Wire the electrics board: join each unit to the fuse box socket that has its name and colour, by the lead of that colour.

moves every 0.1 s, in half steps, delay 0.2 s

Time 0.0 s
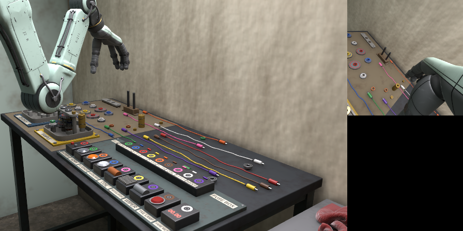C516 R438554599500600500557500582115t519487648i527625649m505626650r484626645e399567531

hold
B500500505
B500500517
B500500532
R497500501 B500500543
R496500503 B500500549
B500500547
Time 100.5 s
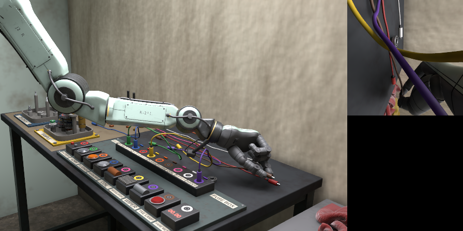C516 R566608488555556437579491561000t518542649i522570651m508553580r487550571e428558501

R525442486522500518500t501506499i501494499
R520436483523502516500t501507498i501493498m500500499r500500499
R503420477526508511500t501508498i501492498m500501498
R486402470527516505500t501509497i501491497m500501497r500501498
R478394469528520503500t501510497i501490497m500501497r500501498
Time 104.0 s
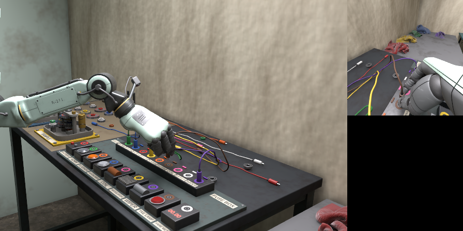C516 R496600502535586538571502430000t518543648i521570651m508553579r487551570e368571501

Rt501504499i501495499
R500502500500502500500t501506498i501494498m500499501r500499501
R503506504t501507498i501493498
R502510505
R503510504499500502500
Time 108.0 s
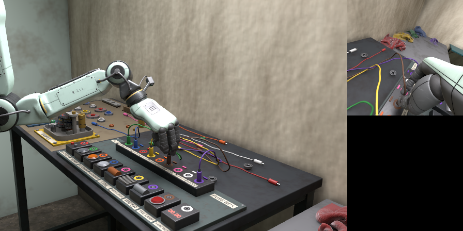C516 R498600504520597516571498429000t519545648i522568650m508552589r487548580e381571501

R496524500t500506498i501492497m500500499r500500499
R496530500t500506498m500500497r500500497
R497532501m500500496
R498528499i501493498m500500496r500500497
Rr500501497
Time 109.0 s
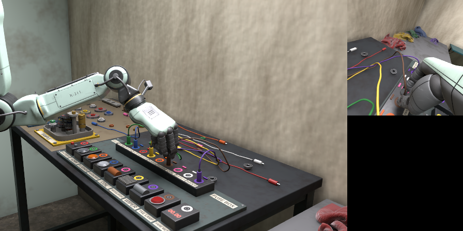C516 R497602504521596517571497429000t520545648i522566650m508553584r487549574e379571501

R496496498t499492500i498510500r500499505
R488476489t499491500i498510500
R476452481497498501500t500496500i500505500
R472436479489488499500i500501500
R479426483482476500500
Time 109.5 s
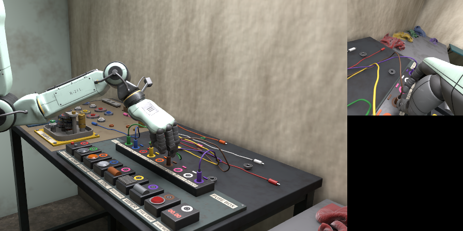C516 R496598502520597516571497429009t519536648i521576650m508553589r487548579e379572501

R508432488477472502500
R539444493477470502500
R564466498478470500500
R577484498478470500500
R581494498478470500500
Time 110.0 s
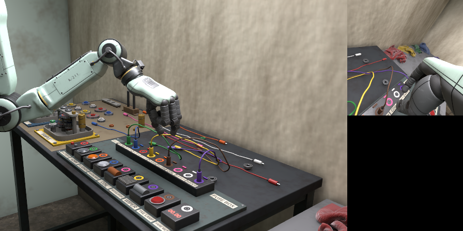C516 R498581498517598502585486449010t520536648i521576650m508553589r487548579e383571501

R581496498479470498500
R581498498477472497500
R581500498477472497500
R583502499479470498500
R583502499479470498500
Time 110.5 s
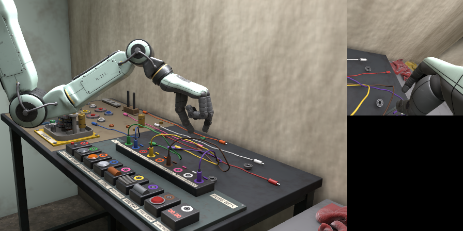C516 R520579497519597485595478479010t520536648i521576650m508553589r487548579e401569502

R581502498477470497500
R581502498477470497500
R581506498479470498500
R579512499479470498500
R577524498479470498500
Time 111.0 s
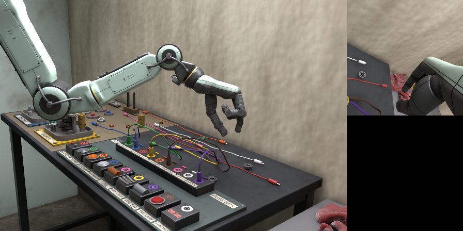C516 R543580495525592471597478512010t520536648i521576650m508553589r487548579e417563502

R572534498479470498500
R566544497479470498500
R559554498479470496500
R552564499479470496500
R545568500479472498500
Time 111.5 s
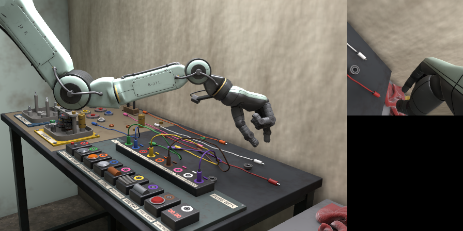C516 R564588494535585460589484543010t520536648i521576650m508553589r487548579e432555500

R531568500483476498500
R518562500489482499500
R504540500
hold
hold
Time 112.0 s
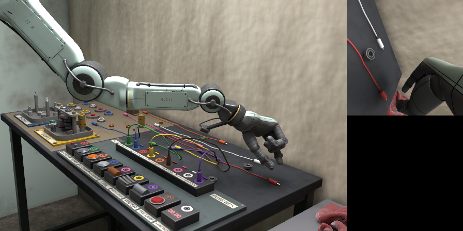C516 R574604494545578455577492563010t520536648i521576650m508553589r487548580e441548499

hold
R500502500
hold
R499506502496500496500
R497516505486500488500
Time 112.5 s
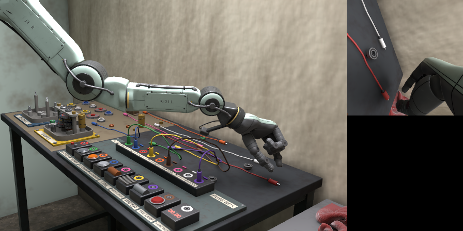C516 R573605494545578456577491563010t520536648i521576650m508553589r487548580e442548499

R494524508480502486500
R494524508480502486500
R496522507483502485500
R496520504485500486500
R498514504489500490500
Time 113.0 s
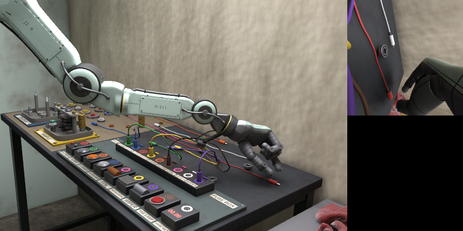C516 R573610495552566445577492563010t520536648i521576650m508553589r487548580e438550502

R498510504492500494500
R498506504492500494500
R497508501492502494500
R498508499492502494500
R499508502494500495500
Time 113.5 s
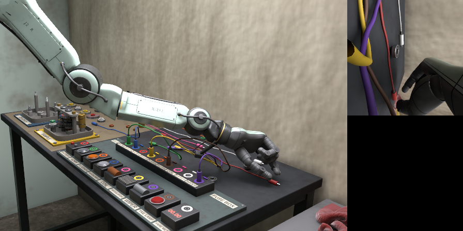C516 R573613495557556439577491564010t520536648i521576650m508553589r487548580e437551504

R500512504496500496500
R498514504496500498500
R499516502496500498500
R499516502
R499512502
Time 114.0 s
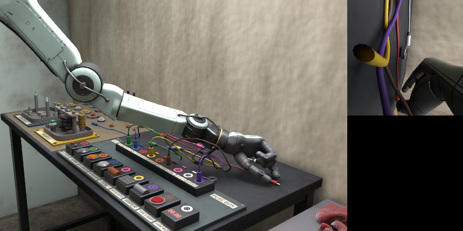C516 R572616496558551436577492564010t520536648i521576650m508553589r487548580e439550505

hold
hold
R499506497t501500501
R498510499t500503500i500496500
Rt501504500i500495500
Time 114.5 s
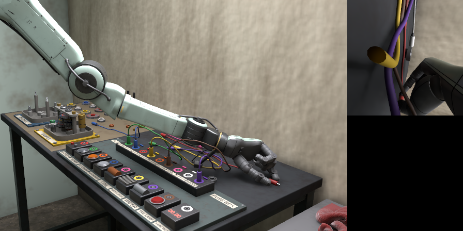C516 R572618496559550436577492564010t519536648i521576650m508553589r487548580e441549505

R500506500t503505500i501495500
Ri501493500
Rt503504501i501493500
Rt502504500i501492499
Rt502505500i501491499
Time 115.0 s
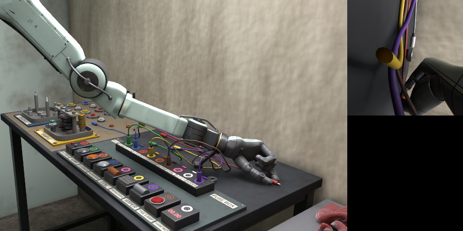C516 R573618496559549436576491564003t517540648i521572651m508553589r487548580e442548505

R497508496t502502500i501493499
Rt503506498i502491497m500500499r500500499
Rt503510497i502488496m500500496r500500496
R497506496t503512496i502486495
R496502498m500500496r500500496
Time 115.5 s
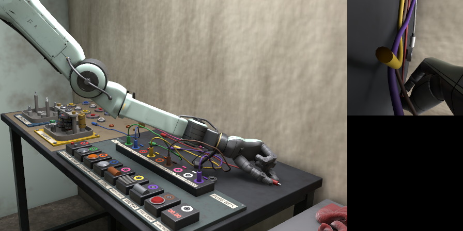C516 R573618496559549436576491564000t518542649i521570652m508553588r487548579e442548505

R496498498i502485495m500500496r500500497
R496490498m500500496r500500497
R499484497t502509497i502488496m500500496r500500497
R501478498t501507499i501492498m500500496r500501497
R500474500t501506499i501493498m500501497
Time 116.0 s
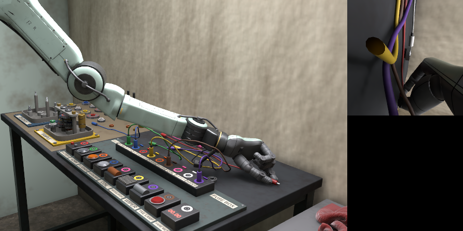C516 R572617496559550436577492564000t518542649i521568651m508553582r487548573e440549505

R499478502m500500499r500502499
Rt501507498m500500501
Rr500501501
hold
hold
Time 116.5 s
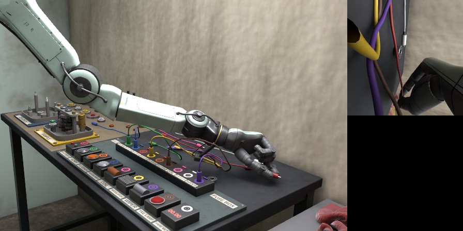C516 R572612496559550436577492564000t518541649i521568651m508553579r487550570e437552505

R503490495502500501500
R505482494505500503500
R507480495506500505500
R507482495508500506500
R509480496508500506500
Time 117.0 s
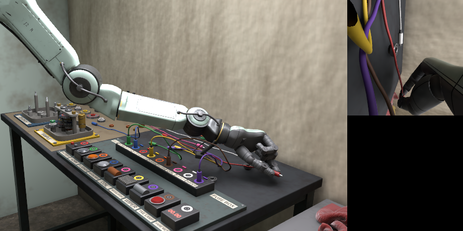C516 R573610495558552437577491564000t518541649i521568651m508553580r487551571e437552504

R509478496508500506500
R513468493511500510500
R516462490514500512500
R521454488518500513500t500508498m500500501r500499500
R522450487521500517500t500507498
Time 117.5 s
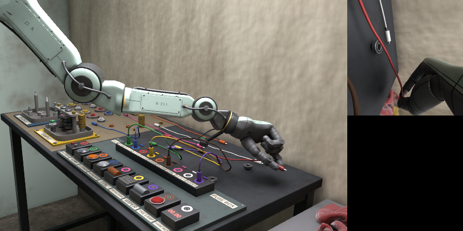C516 R576604494554562443577492563000t518541649i521568651m508553580r487551571e439550503

R504452496517500515500t501508498
R468468515t501507498
R439482528t501509498i501492498
R424482536t501510497i501491497m500500499r500501499
R419478537i502489497m500500497r500501498
